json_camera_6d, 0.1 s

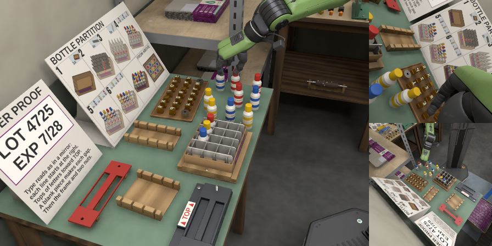R 134 -155 1088, 0 56 83, -99 9 -6, 15, tips 15 25 124, 15 68 126, 6 43 74, -10 40 66. Base. Camera 688, -5 -78 -62
{"arm": {"position": [0.134, -0.155, 1.088], "rotation": [0.113, 0.824, -0.556, -0.994, 0.094, -0.064], "gripper": 0.015, "thumb": [0.015, 0.025, 0.124], "index": [0.015, 0.068, 0.126], "middle": [0.006, 0.043, 0.074], "ring": [-0.010, 0.040, 0.066]}, "base": [0.000, 0.000, 0.000]}

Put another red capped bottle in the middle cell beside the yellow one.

{"arm": {"position": [0.153, -0.182, 1.130], "rotation": [0.118, 0.851, -0.512, -0.993, 0.102, -0.058], "gripper": 0.015, "thumb": [0.015, 0.025, 0.124], "index": [0.015, 0.068, 0.126], "middle": [0.006, 0.043, 0.073], "ring": [-0.010, 0.040, 0.065]}, "base": [0.000, 0.000, 0.000]}
